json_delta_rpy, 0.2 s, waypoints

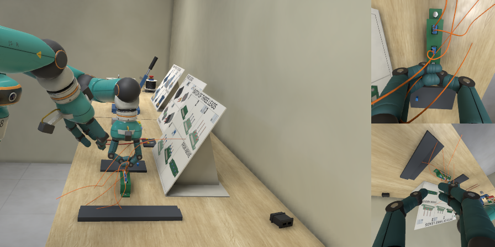R 393 -200 195, 37 49 -79, -68 72 13, 20, tips 0 -19 146, 12 18 146, -12 18 147. L 476 34 49, 2 0 -100, -100 2 -2, 0, tips 0 -8 112, 12 6 126, -12 6 127. Base. Camera 421 -1020 435, 21 95 -22, 98 -19 9

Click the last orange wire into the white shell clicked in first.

{"right": {"position": {"x": 2.1, "y": -0.4, "z": -0.7}, "rotation": {"roll": -0.6, "pitch": 0.7, "yaw": -0.4}, "thumb": {"thumb_x": 0.0, "thumb_y": -0.6, "thumb_z": 0.0}, "index": {"index_x": 0.0, "index_y": 0.8, "index_z": 0.8}, "middle": {"middle_x": 0.0, "middle_y": 0.1, "middle_z": 0.4}}, "left": {"position": {"x": 2.5, "y": 1.6, "z": -11.8}, "rotation": {"roll": 0.2, "pitch": 1.2, "yaw": 0.8}, "thumb": {"thumb_x": 0.0, "thumb_y": 10.0, "thumb_z": 12.0}, "index": {"index_x": 0.0, "index_y": -8.0, "index_z": 1.5}, "middle": {"middle_x": 0.0, "middle_y": -7.0, "middle_z": 1.5}}, "base": {"forward": -0.2, "left": 0.1, "turn_left": 0.0}}
